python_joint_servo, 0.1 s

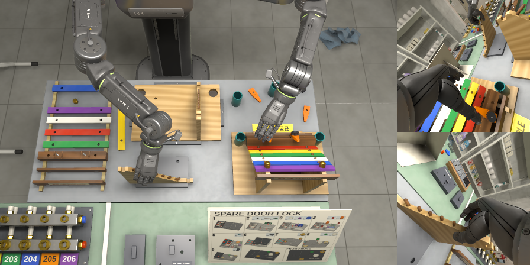R joints 96 -2 -105 49 63 -73 52, 686 -17 179, 0 -34 -94, 100 0 0, 34, tips 12 16 105, 17 62 106, 3 62 105, -10 63 102, -23 65 92. L joints 119 77 -119 99 105 -46 -19, 535 369 210, 10 0 -99, -82 56 -9, 81, tips 13 10 103, 18 -89 104, 3 -90 105, -11 -90 102, -24 -88 86. Torso joints 699. Base. Camera 931 145 1246, -34 1 -94, 0 100 0
right.servo_j([1.674, -0.036, -1.838, 0.853, 1.103, -1.280, 0.902])
right.gripper.move(0.034)
right.move_thumb(0.012, 0.016, 0.105)
right.move_index(0.017, 0.062, 0.106)
right.move_middle(0.003, 0.062, 0.105)
right.move_ring(-0.010, 0.063, 0.102)
right.move_little(-0.023, 0.065, 0.092)
left.servo_j([2.069, 1.352, -2.085, 1.731, 1.834, -0.808, -0.335])
left.gripper.move(0.081)
left.move_thumb(0.013, 0.010, 0.103)
left.move_index(0.018, -0.089, 0.104)
left.move_middle(0.003, -0.090, 0.105)
left.move_ring(-0.011, -0.090, 0.102)
left.move_little(-0.024, -0.088, 0.086)
torso.move(0.699)
base.move(0.000, 0.000, 0.000)

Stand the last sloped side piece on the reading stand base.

right.servo_j([1.637, -0.012, -1.843, 0.877, 1.066, -1.258, 0.927])
left.servo_j([2.068, 1.353, -2.085, 1.731, 1.834, -0.807, -0.336])
